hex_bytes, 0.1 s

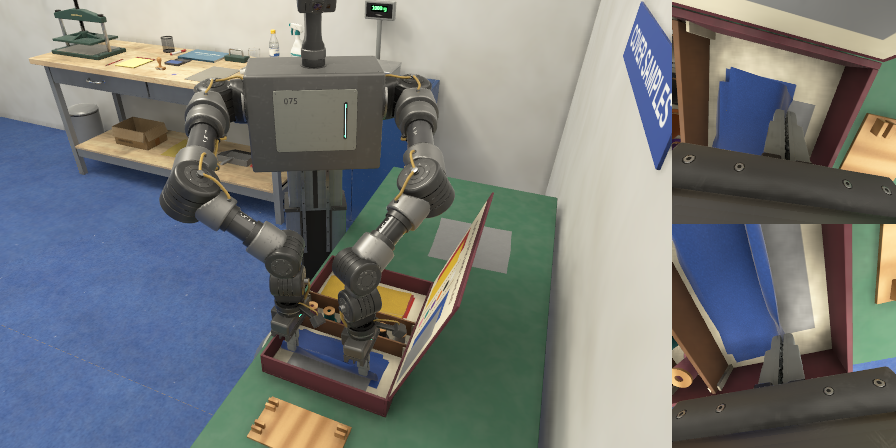R -104 901 810, 1 100 0, -40 0 -92, 2. L 69 901 736, 8 100 -3, -39 0 -92, 2. Base. Camera 1752, 0 56 83, 100 0 0

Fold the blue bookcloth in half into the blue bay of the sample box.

7FD836827800800800FDC801835835800800800FFF800800800
